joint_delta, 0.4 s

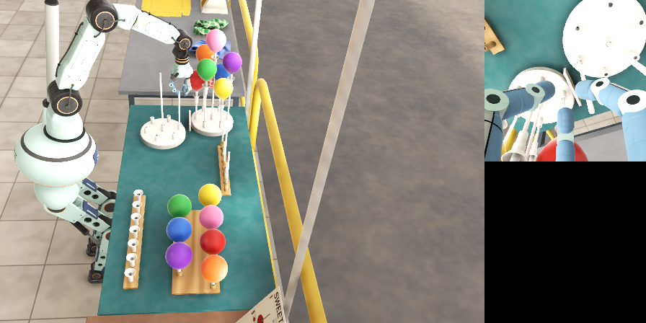R joints -11 14 98 -2 58 -105, 462 88 286, 1 1 -100, -44 90 0, 24, tips 0 -20 146, 17 10 146, -17 10 146. Torso joints 252. Base. Camera 143 -1703 1435, 26 72 -65, 96 -27 8

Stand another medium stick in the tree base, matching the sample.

R617527466515511452501t500499500i500500500m500500500
